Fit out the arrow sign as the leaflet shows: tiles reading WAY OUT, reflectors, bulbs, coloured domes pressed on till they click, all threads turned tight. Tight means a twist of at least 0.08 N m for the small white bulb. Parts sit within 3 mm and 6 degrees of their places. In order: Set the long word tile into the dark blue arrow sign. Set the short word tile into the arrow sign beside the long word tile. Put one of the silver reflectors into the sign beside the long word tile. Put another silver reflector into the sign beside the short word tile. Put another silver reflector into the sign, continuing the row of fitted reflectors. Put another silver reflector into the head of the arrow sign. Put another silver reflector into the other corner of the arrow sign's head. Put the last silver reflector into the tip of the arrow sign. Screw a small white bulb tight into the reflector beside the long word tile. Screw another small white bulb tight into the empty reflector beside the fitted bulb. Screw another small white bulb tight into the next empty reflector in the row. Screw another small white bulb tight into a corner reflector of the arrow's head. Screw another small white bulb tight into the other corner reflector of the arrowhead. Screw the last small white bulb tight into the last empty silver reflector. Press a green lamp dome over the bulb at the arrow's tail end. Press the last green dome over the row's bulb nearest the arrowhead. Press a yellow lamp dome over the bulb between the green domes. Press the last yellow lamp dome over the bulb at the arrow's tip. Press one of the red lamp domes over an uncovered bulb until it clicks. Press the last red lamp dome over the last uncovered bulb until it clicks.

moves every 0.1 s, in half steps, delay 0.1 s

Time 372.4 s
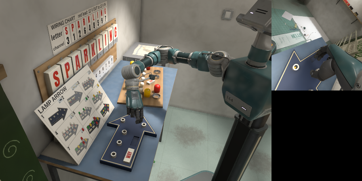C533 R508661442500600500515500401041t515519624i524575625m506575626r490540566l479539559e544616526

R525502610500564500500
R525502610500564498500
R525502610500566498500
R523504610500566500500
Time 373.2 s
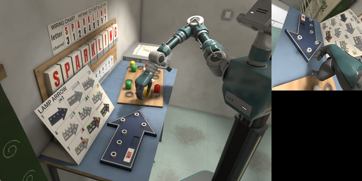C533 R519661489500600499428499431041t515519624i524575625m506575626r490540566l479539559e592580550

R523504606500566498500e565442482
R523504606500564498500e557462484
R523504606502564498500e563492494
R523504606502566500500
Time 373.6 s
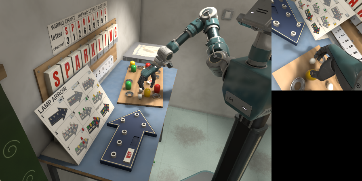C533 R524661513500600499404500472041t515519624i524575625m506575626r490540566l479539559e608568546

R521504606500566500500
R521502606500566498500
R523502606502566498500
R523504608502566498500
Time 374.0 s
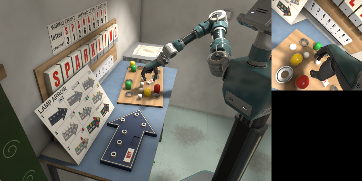C533 R529661536499600499402500520041t515519624i524575625m506575626r490540566l479539559e622572546

R521506604500564498500
R518514591500564498500e501536512
R513520571500562498500e489538515
R505516538502540498500
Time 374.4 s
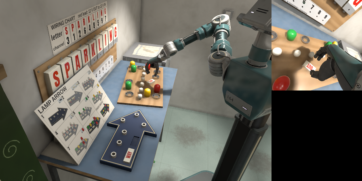C533 R534663557499600499422500563041t515519624i524575625m506575626r490540566l479539559e628577547

R501506510
hold
hold
hold
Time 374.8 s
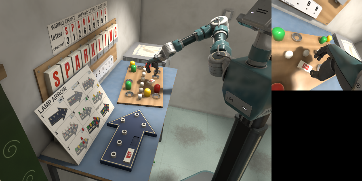C533 R535664561500600500430500571041t515519624i524575625m506575626r490540566l479539559e627579548

R498502496500500500500
R498520494
R499550488
R499568488
R501564492
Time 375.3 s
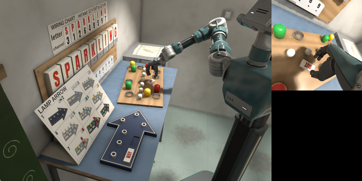C533 R535671560500600500430500571041t515519624i524575625m506575626r490540566l479539559e626582549

R500546494t500506500i500495500m500494500
R500528494t500511500i500489500m500488500
R500514496t500512500i500488500m500487500
Rt500506500m500494499
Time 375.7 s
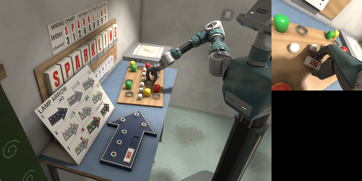C533 R535680559500600500430500571026t515526625i524567625m507567626r490540566l479539559e622587551

Rt501504498i500499499
R500504496t501514496i499496498m499493497r500500498l500501498
Rt502522493i498491497m499490495r500500497l500500497
Rt502524492i498490497m499488495r500500497l501500497
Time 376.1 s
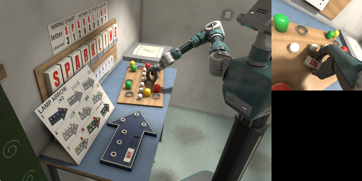C533 R535680559500600500430500571024t515527624i524566625m506565626r490540564l479539558e622587551

Ri499489497r500500497l501500497
Rr500500497
R498500496r500500497l500500498
R498494496r500500497l500500498
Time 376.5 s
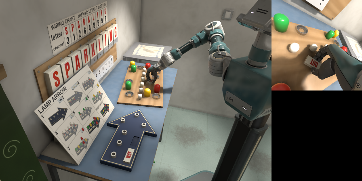C533 R535680559500600500430500571023t515528624i524565625m506565625r490540561l479539555e622587551

R498480496500494500500
R498462496500484500500r500501498l500501498e508480495
R487452479500468500500e503466492
R465448454500450500500
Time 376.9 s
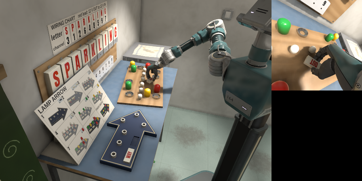C533 R534674559500600500425500566023t515528624i524565625m506565626r490541558l479540552e624585550

R445460428500436500500r499501499l500501499
R432478413500430502500
R430494407500430502500
R432502403500432502500r500501499l500501499
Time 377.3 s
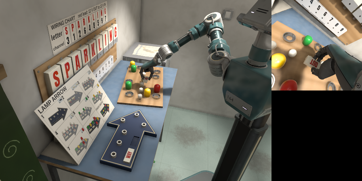C533 R523667544500600500403500525023t515528624i524565625m506565626r490542557l478541551e617575549

R440504404500436502500e398476491
R450504412500442502500e424506499
R455502421500446502500
R456500413500442500500
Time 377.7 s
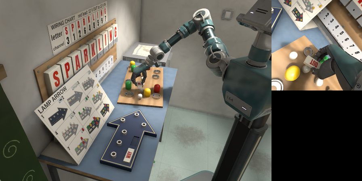C533 R510667527500600500402500480023t515528624i524565625m506565626r490542556l478542551e600570547

R453500399500436500500
R453498389500430502500
R458498385500430502500
R466498385502430502500
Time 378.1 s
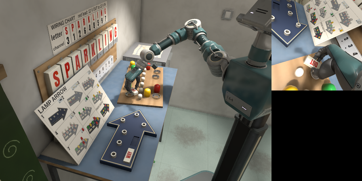C533 R501667507500600500422500438023t515528624i524565625m506565626r490542556l478542551e590585551

R472498386502430502500
R478498384500430502500
R484500383500432500500
R490502383500432500500
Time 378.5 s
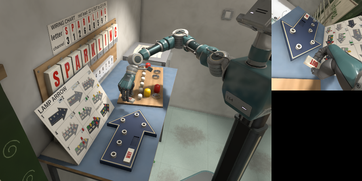C533 R495667484500600500463500407023t515528624i524565625m506565626r490542556l478542551e572599547

R496500383500432500500
R504500384500430502500
R512500385502430502500
R518500385502432500500e419536416
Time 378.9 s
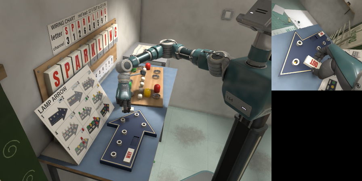C533 R494667460500600499513499401023t515528624i524565625m506565626r490542556l478542551e552610535

R522500385502432500500e426528411
R528502388500432500500e432524405
R533502390500432500500e439522400
R535514396500432500500t501522493r500501500e447520396
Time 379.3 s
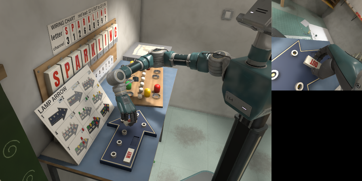C533 R499667436500600500559500419023t515528624i524565625m506565626r490542556l478542551e535617515

R532528404502432502500
R525542431502432502500
R514550463500432502500e479512422
R507538486500454500500
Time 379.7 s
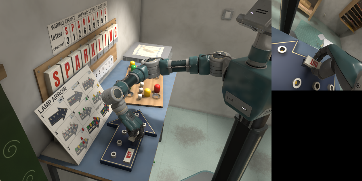C533 R504674419500600500591500458023t515528624i524565625m506565626r490543556l478542551e526621492

R504514496500480500500
hold
hold
R502502502
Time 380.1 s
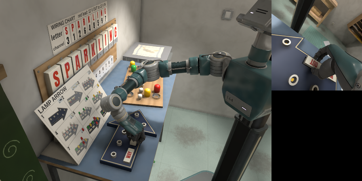C533 R505677418500600500596500472023t514528624i524565625m506565626r490543556l478542551e524622485

R504504502
R504506502
R504506500
R502508500
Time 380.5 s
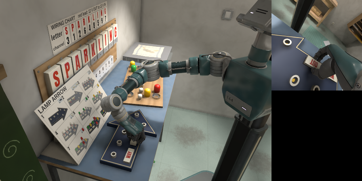C533 R505678419500600500596500472023t514528624i524565625m506565626r490543556l478542551e524622486

R502510498
hold
hold
hold
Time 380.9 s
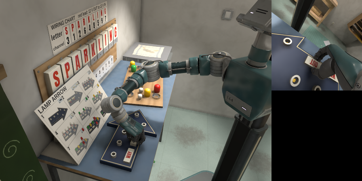C533 R505679419500600500596500472023t514528624i524565625m506565626r490543556l478542551e524623485

R502502500t501511497i499494498m500494498
R502504500t501500500i500499500m500499500
Rt500499500i500501500m500501500
Rt500499500i500502500m500502500
Rt500499500i500502500m500502500
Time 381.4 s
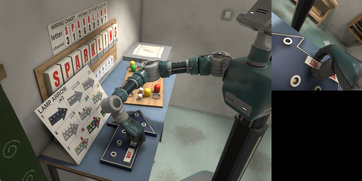C533 R505679419500600500596500472026t515526624i524566625m506566626r490543556l478542551e525623486

R502498498t500498500i500503500m500503500
R502484498500502500500t500494500i500506500m500508500r500498503l500498503
R502464500500508500500i500505500m500506500r500497504l500499503
R501444508500520500500t500497500r500498506l501498506
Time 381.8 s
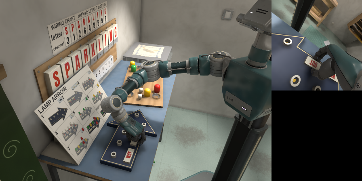C533 R505678419500600500596500472033t515523624i524570625m506571626r490542557l478541551e524622486

R501432522500530500500t500498500i500501500l501499503
R497434552500536500500t501493500i500507500m500506499e520468584
R495450580500536500500t501488500i500512500m500511499r500500502l500500502e531470600
R493472598500536500500t500489500i500511500m500511500r500500502e545478609
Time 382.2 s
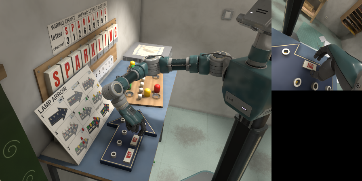C533 R504665424500600500589500454043t515518624i524575625m506576626r490540562l478540556e526617496

R493490604500536500500t500493500r500500502e553484606
R491500606500538498500r500500502l500500502
R491502606500538498500
R491502608500536500500l501500501
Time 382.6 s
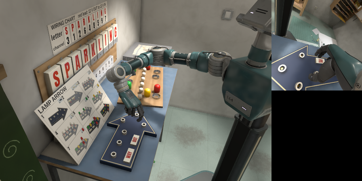C533 R502662446500600500573500432064t515507624i524586625m506586625r490540565l478540558e536613517

R491502608500536500500
R491502606500536500500
R491502606500536500500
R491502606500536500500
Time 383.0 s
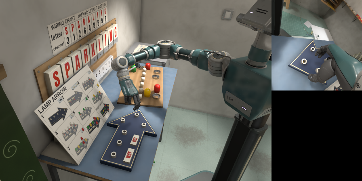C533 R500662469500600500552500415065t515507624i524586625m506586625r490540566l479540559e549609532

R491502606500536500500
R491502606500536500500
R491502606502536500500
R491504606502536498500
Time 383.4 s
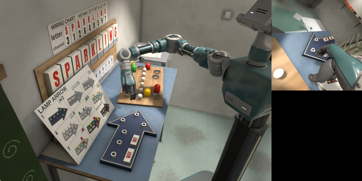C533 R499662492499600499528499404065t515507624i524586625m506586625r490540566l479540559e562604542

R491506604500536498500
R492514590500538500500
R495520570500534500500
R497516538502522500500
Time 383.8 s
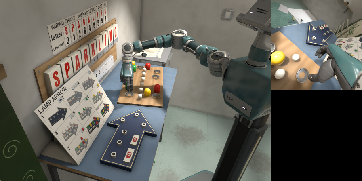C533 R497663514500600499501499400065t515507624i524586625m506586625r490540566l479540559e571599547

hold
hold
hold
hold
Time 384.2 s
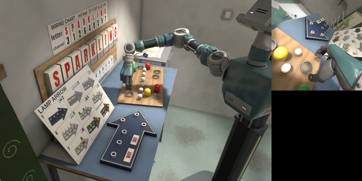C533 R496665519500600500491500400065t515507624i524586625m506586625r490540566l479540559e573598547

hold
R498500494
hold
hold
R500502496
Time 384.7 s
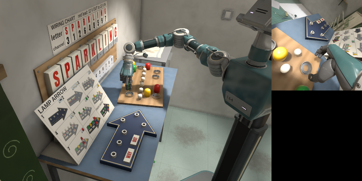C533 R496665518500600500491500400065t515507624i524586625m506586625r490540566l479540559e573598547

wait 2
R504504502500516500500e508502505
R508512507500528500500
R508536505500522500500
R504562498
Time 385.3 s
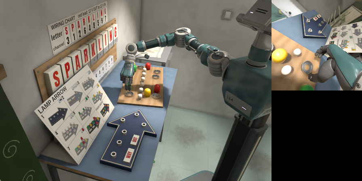C533 R497667520500600500479500402065t515507624i524586625m506586625r490540566l479540559e576597548

R500568496500502500500
R500558496t500503500i500497500m500497500
R500538496t500509500i500492500m500492500
R500522496t500512500i500488500m500488500
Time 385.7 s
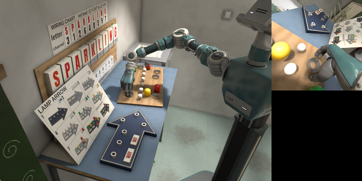C533 R497679520500600500478500403061t515508624i524584625m506585626r490540566l479540559e573598548

Rt500511500i500489500m500488500
R500504498t500502500i499499500m500499500
Rt501511498i499498499m500497498r500500498l500500498
Rt501519497i499494499m500494498r500500497
Rt501520497i499492499m500492498r500500497l500500497
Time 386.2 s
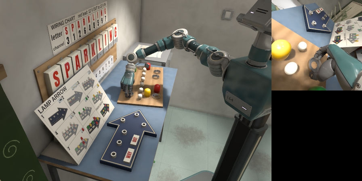C533 R497681520500600500478500403049t515514624i524578625m506578626r490540565l479540559e573599547

Rt501521496i499489498m500489497r500500497
Ri499488498r500500497l501501498
R500502494r500500497l501501498
R500498494r500500497l500501498
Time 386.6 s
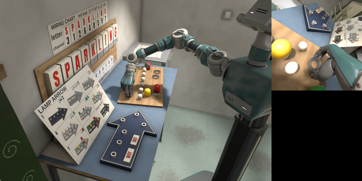C533 R497681520500600500478500403047t515516624i524577625m506578625r490540561l479540555e573599547

R500490496
R500472494i498490499r500501497l500500498
R499458484
R495458450l500501498
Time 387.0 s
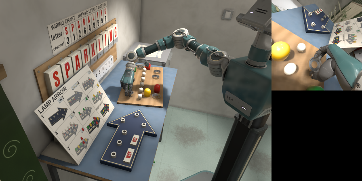C533 R497677519500600500478500403047t515516624i524577625m506578625r490541558l479541553e573598547

R492468415500498500500
R489482391i499489498r499501499l500501499
R487494387
R486500385
